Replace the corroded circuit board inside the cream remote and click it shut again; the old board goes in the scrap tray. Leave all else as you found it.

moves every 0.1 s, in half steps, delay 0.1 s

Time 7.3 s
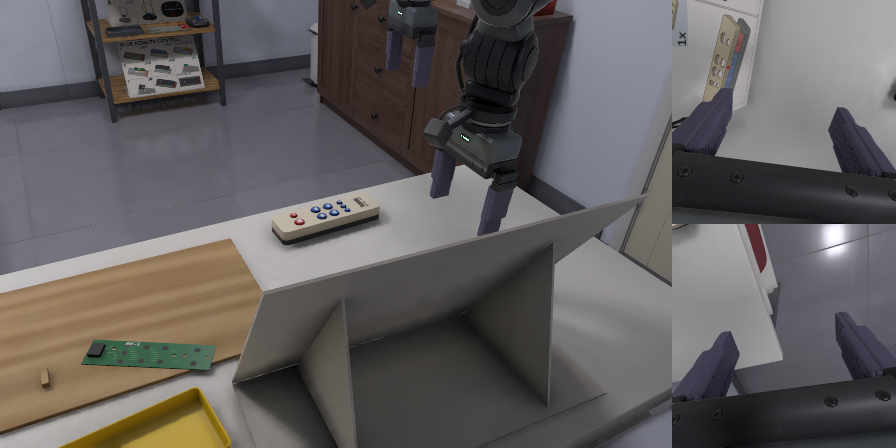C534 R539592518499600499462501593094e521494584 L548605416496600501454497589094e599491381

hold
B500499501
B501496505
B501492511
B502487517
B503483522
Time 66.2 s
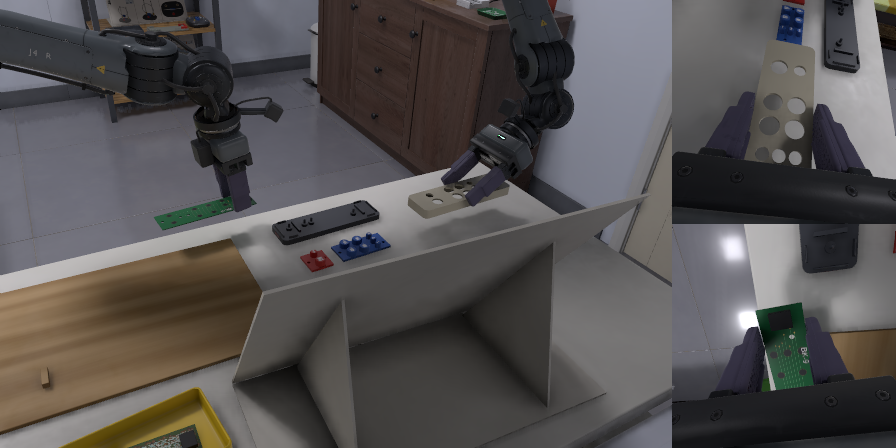C534 R466626458512599507549500413042e373551440 L559626467428557461452500588056e570519528

R594498532500514500500e595546514
R600500523500504500500e599540527
R603500517500496500500e599530531
R603498511500490498500e597524528
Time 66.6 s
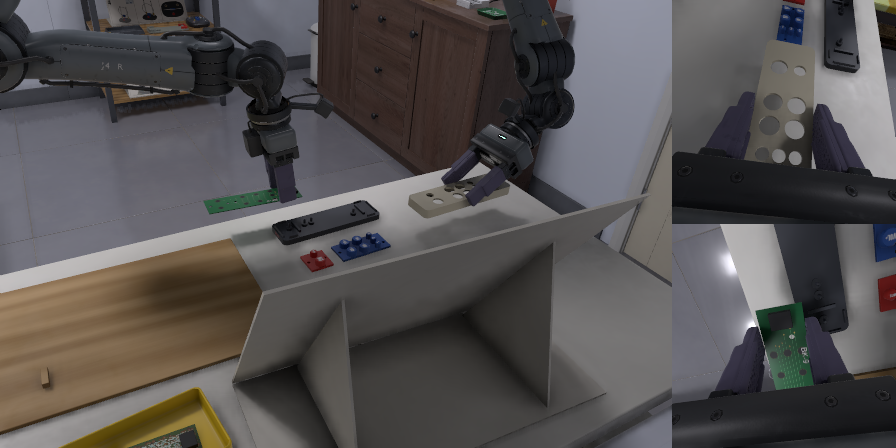C534 R489626465512599505539500408042e398562444 L559626467428557461452500588056e570519529

R602500509500490498500e593516530
R592508509500492500500e587508529
R575516509500492500500
R542524504
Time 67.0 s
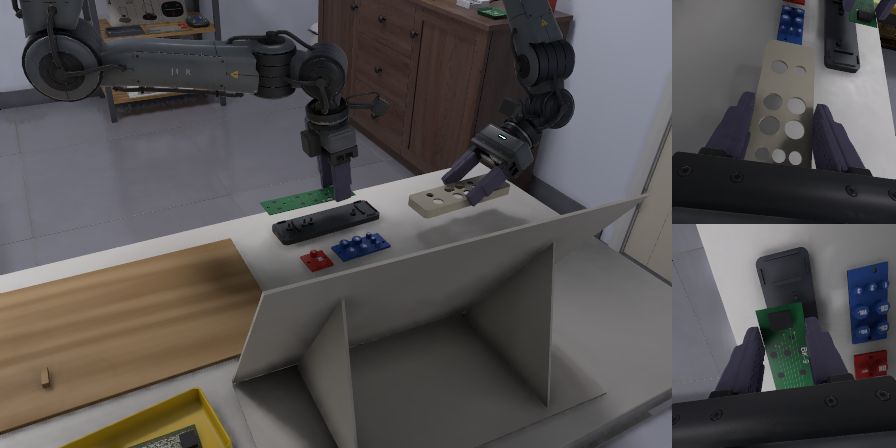C534 R509627467512599506545500411042e414565449 L559626467428557461452500588056e570519528

R512528502500498498500
R498522500
R498514500
hold
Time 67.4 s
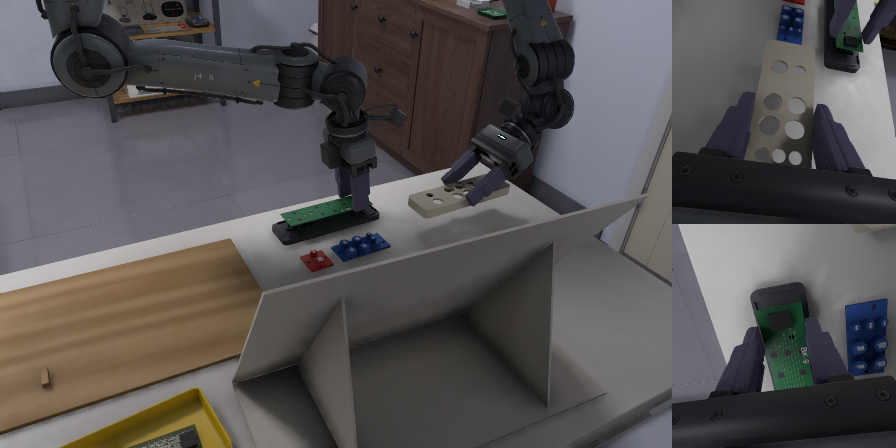C534 R514632468512599506547500412042e419564452 L559626467428557461452500588056e570519528

hold
hold
R498502500
R500506500
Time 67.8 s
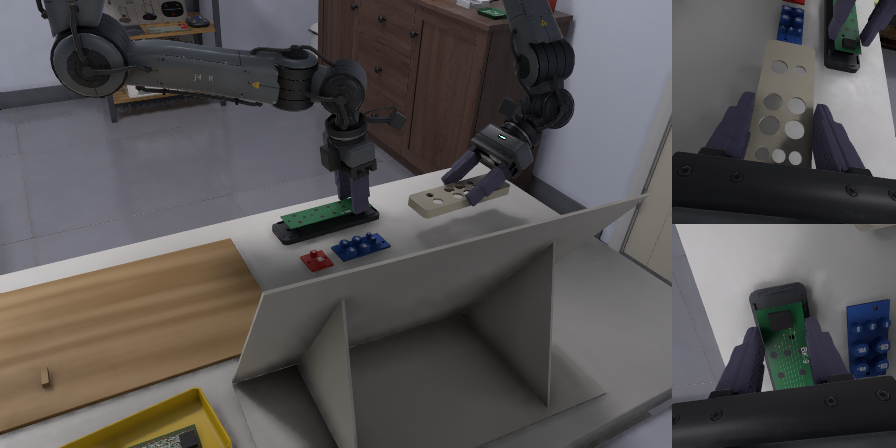C534 R514633468512599506547500412042e419564452 L559626467428557461452500588056e570519528

R500510500
R500510500
R500510500
R500506500
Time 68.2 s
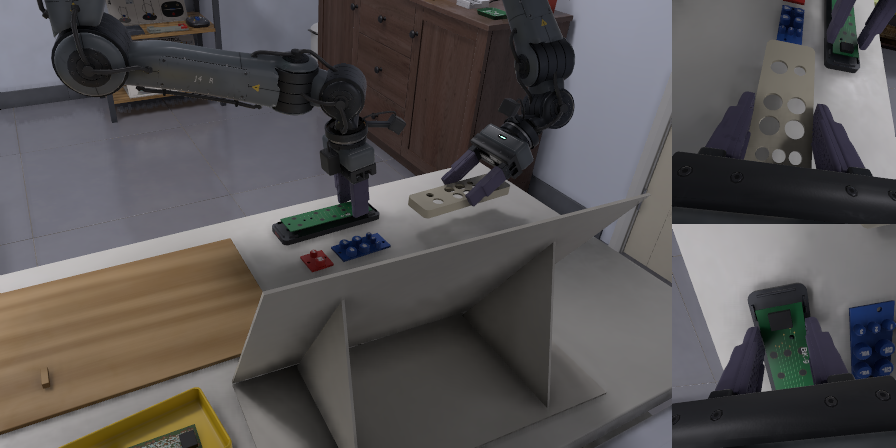C534 R514635468512599506547500412042e420564453 L559626467428557461452500588056e570519528

R500502500
hold
R500500500500502502500
hold
hold
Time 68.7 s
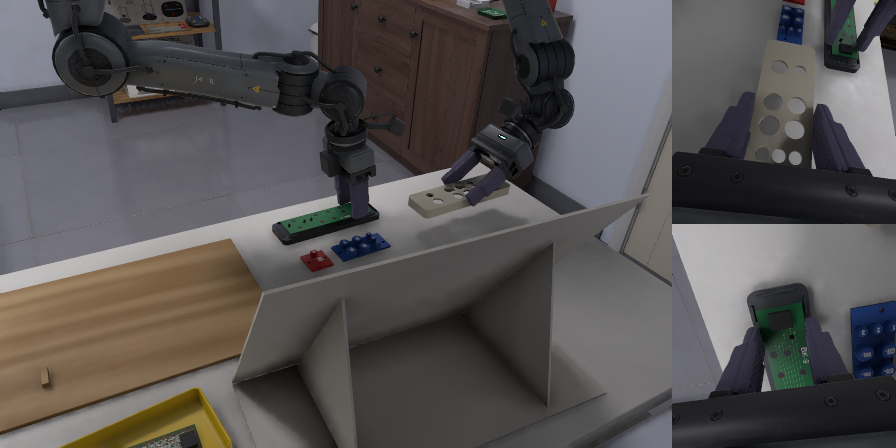C534 R514636468512599506547500411042e420564453 L559626467428557461452500588056e570519528

R500500500500498500513
hold
hold
hold
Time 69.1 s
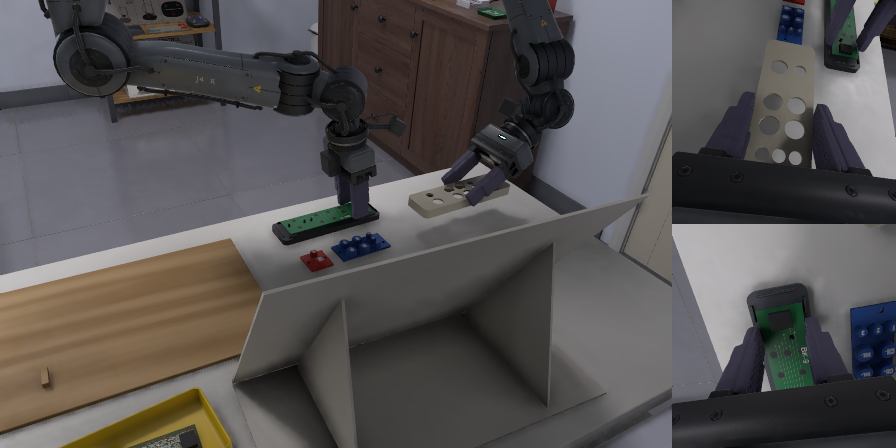C534 R514636468512599506547500412042e420564453 L559626467428557461452500588056e570519528

hold
hold
hold
hold
R500482500
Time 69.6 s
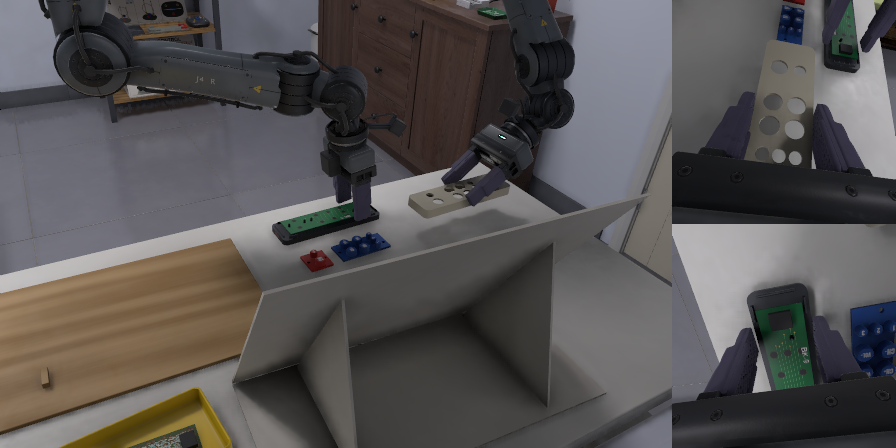C534 R514636468512599506547500412055e420564453 L559626467428557461452500588056e570519528

R500466500
R500474498e494502485
Re497502481
hold
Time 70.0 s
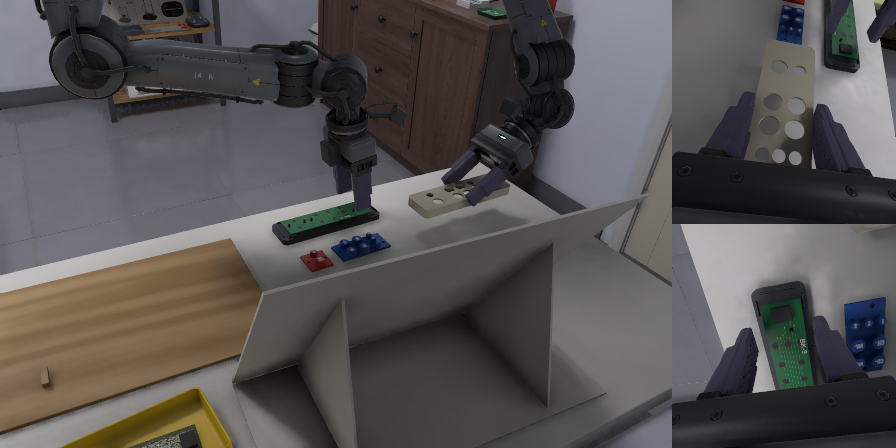C534 R514631468512599506547500412055e419565451 L559626467428557461452500588056e570519528

R502500500500500498504e498500488
R503492494505500491500e480500499
R503482478511500481500e458498526
R502484472514500474500e448492551
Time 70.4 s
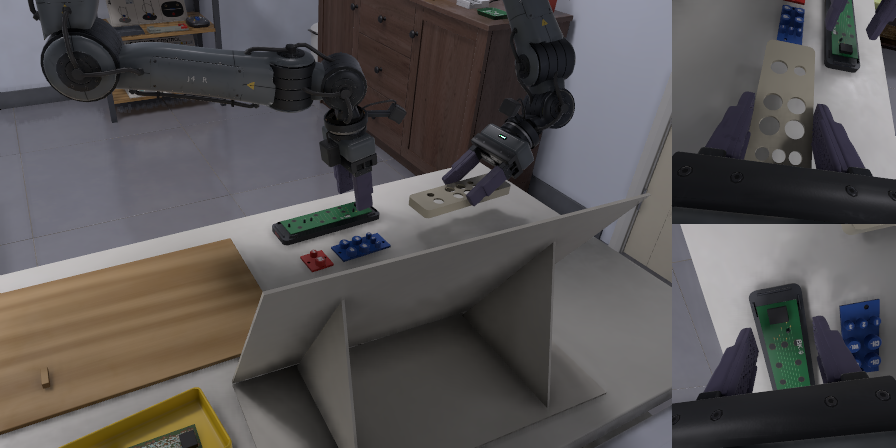C534 R515629465519598510547500412055e415565451 L559626466428557461452500588056e570519529

R505492468516500470500e454486566
R505498466515500470500e469484572
R505498466514500472500e487482573
R503498468514500472500e505482563
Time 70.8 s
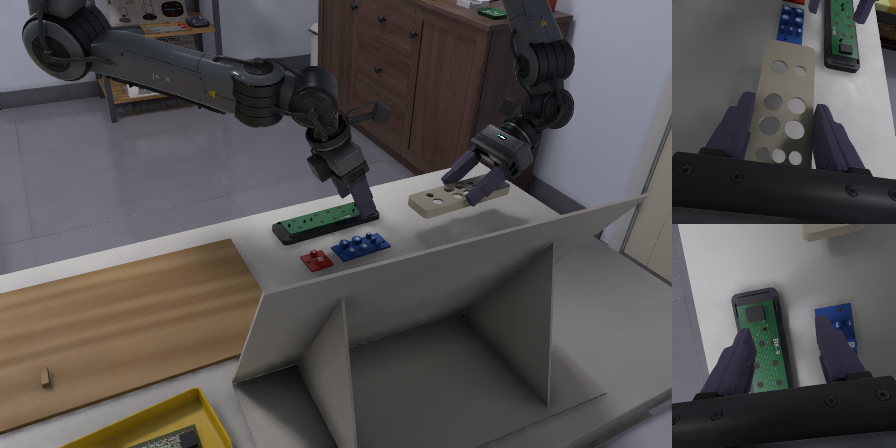C534 R515628459538590520547500412059e408562462 L559626467428557461452500588056e570519529

R503498466515500470500e509490536
R503498466515500470500e508502499
R503496466516500472500e507508479
R503494468516500472500e517506482
